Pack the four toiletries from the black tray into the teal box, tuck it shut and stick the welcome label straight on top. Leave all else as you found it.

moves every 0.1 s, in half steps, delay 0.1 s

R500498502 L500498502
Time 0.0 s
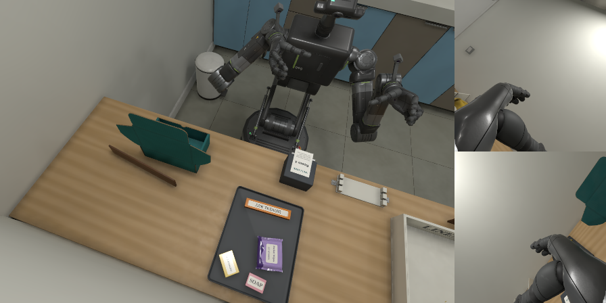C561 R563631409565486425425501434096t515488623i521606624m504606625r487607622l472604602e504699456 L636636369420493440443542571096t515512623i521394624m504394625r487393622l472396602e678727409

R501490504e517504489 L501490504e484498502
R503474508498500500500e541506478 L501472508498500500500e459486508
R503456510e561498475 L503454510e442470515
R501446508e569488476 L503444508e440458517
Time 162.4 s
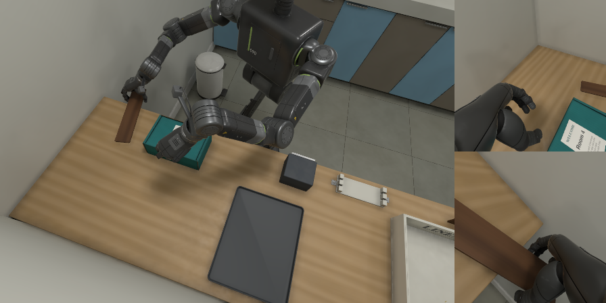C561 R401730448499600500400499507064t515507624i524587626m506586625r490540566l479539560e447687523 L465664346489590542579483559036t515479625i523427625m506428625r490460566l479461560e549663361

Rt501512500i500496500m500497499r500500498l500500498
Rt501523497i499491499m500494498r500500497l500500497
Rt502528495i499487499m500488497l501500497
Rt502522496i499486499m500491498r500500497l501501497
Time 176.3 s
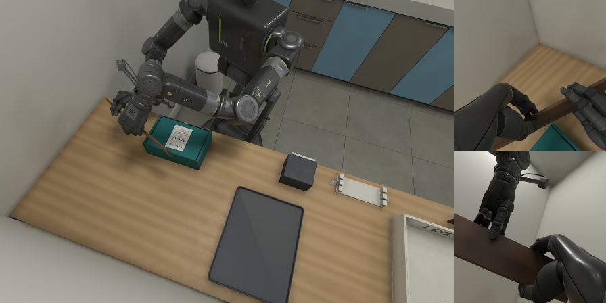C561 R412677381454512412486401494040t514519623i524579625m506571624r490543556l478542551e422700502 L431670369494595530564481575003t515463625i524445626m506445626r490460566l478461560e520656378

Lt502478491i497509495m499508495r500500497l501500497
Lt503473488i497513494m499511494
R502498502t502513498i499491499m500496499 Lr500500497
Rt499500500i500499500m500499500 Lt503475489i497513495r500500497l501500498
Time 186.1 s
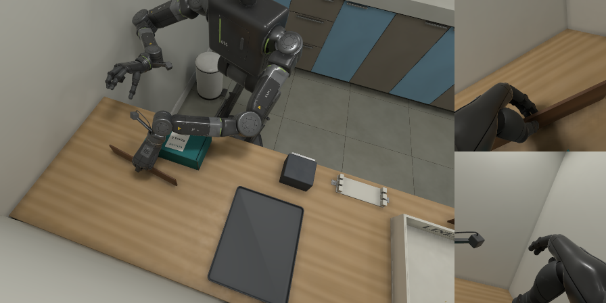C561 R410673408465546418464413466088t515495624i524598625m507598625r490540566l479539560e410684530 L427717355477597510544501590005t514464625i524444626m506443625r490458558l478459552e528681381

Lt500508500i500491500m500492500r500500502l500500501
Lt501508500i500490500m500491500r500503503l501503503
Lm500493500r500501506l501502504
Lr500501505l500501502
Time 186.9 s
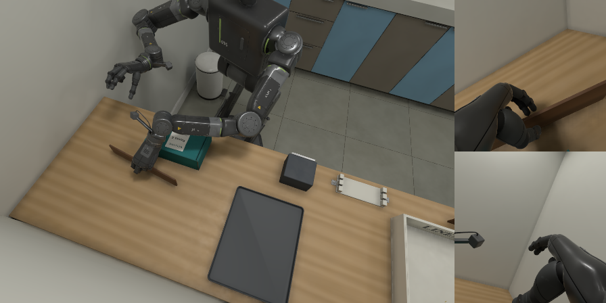C561 R410673408465546418464413466088t515495624i524598625m507598625r490540566l479539560e410684530 L427716355477597510544501590025t515473624i524432625m506433625r490460564l478461556e528681381

L502470502
L502464502l500500502
L504452501
L506440501l501500501
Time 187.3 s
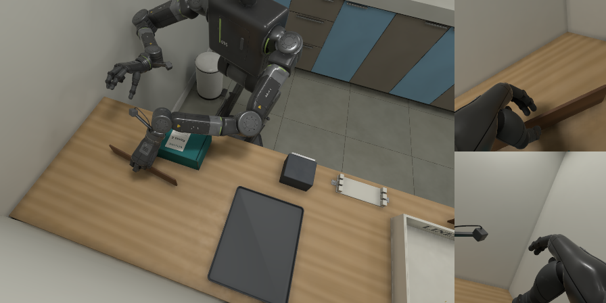C561 R410673408465546418464413466088t515495624i524598625m507598625r490540566l479539560e410684530 L427710355477597510544501590026t515474624i524432625m506433625r490460566l478461559e527678380

L508426501
L514416502498502500500e501460482
L533416503496504501500
L559424503492506501500
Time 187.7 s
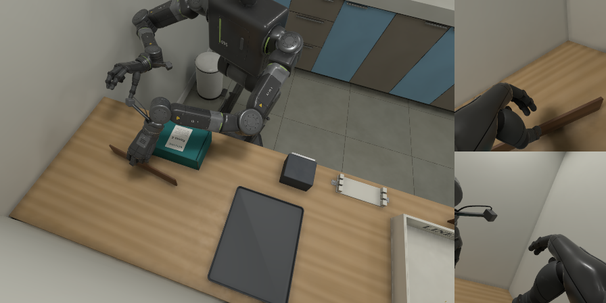C561 R410673408465546418464413466088t515495624i524598625m507598625r490540566l479539560e410684530 L428697355477597510544502590026t515474624i524432625m506433625r490460566l479461560e527673378

L590444505488510504500
L614460507485514506500
L628470507483516507500
L631474509482516505500
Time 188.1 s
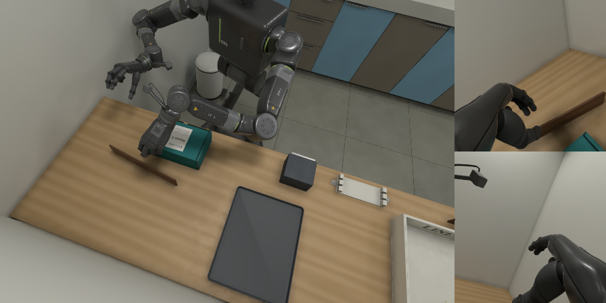C561 R410673408465546418464413466088t515495624i524598625m507598625r490540566l479539560e410684530 L448684356474596502551513585026t515474624i524432625m506433625r490460566l479461560e550674369

L629478509482516505500e637498486
L628478507482516505500
L628476507482516505500
L629476509482518505500
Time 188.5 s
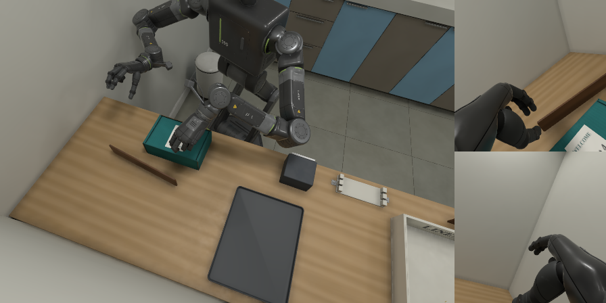C561 R410673408465546418464413466088t514495624i524598625m507598625r490540566l479539560e410684530 L471679357470595493558524578026t515474624i524432625m506433625r490460566l479461560e572673367

L631476509483518507500
L624478508485516506500
L606480507486512504500
L578484507488510504500
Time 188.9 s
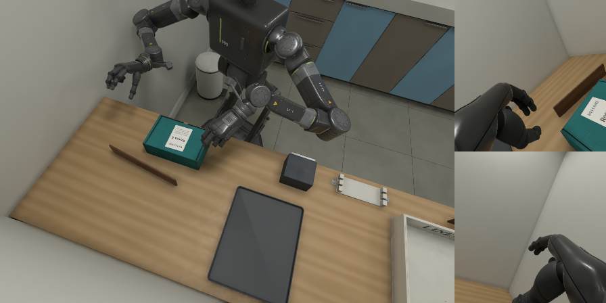C561 R410673408465546418464413466088t515495624i524598625m507598625r490540566l479539560e410684530 L498675358465592485565536566026t515474624i524432625m506433625r490460566l479461560e606664375

L541490504
hold
hold
L498500498
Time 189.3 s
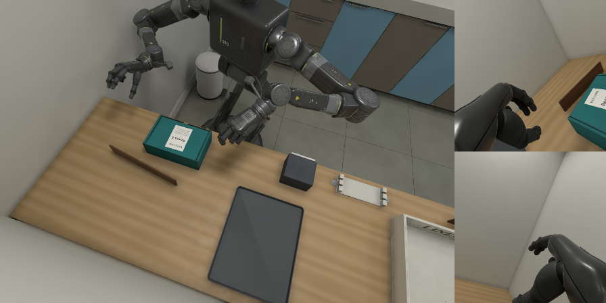C561 R410673409465546418464413466088t515495624i524598625m507598625r490540566l479539560e410684530 L508672359462591481568541561026t515474624i524432625m506433625r490460566l479461560e621651384

hold
hold
hold
hold
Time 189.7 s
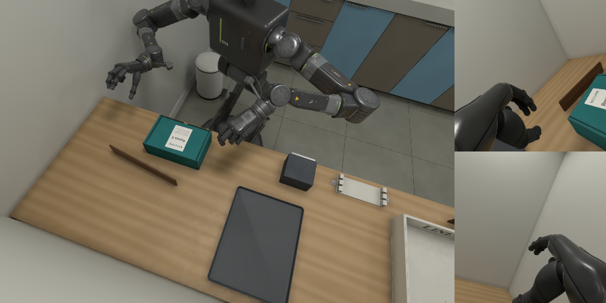C561 R410673408465546418464413466088t515495624i524598625m507598625r490540566l479539560e410684530 L508673359462591482568541561026t515474624i524432625m506433625r490460566l479461560e621651384

hold
hold
hold
hold
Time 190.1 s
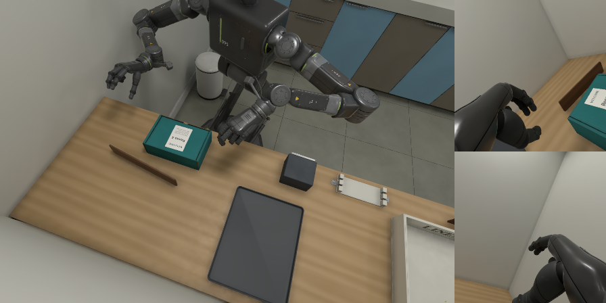C561 R410673408465546418464413466088t515495624i524598625m507598625r490540566l479539560e410684530 L508673359462591482568541561026t515474624i524432625m506433625r490460566l479461560e621651384

hold
hold
hold
hold
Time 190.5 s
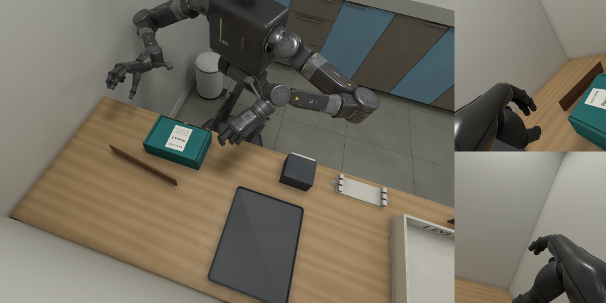C561 R410673408465546418464413466088t515495624i524598625m507598625r490540566l479539560e410684530 L508673359462591482568541561026t515474624i524432625m506433625r490460566l479461560e621651384

done
